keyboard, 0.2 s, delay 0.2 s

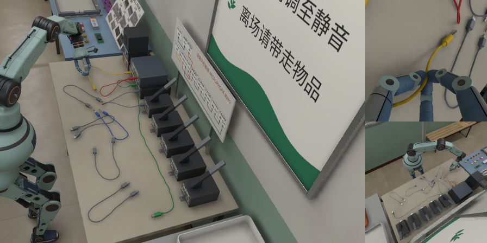R -390 1316 1715, 32 78 -53, -56 -30 -77, 0, tips 0 -7 146, 7 4 146, -5 4 146. Base. Camera 1358, 9 69 72, 99 -13 0

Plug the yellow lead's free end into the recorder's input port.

> a2 f5 w3 thumb 0 -7 2 index 6 4 3 middle -6 4 3
